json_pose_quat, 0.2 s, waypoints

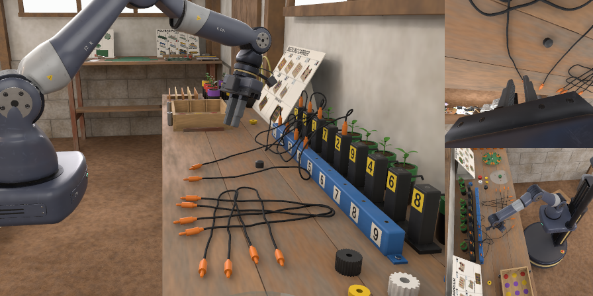R 551 161 107, -30 -20 -93, 55 -84 0, 21. Base. Camera 391 -924 373, 12 95 -30, 99 -12 0
{"arm": {"position": [0.551, 0.161, 0.107], "rotation": [0.053, 0.942, 0.280, -0.176], "gripper": 0.021}, "base": [0.000, 0.000, 0.000]}

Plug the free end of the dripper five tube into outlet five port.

{"arm": {"position": [0.505, 0.141, 0.070], "rotation": [0.110, 0.891, 0.329, -0.295]}}
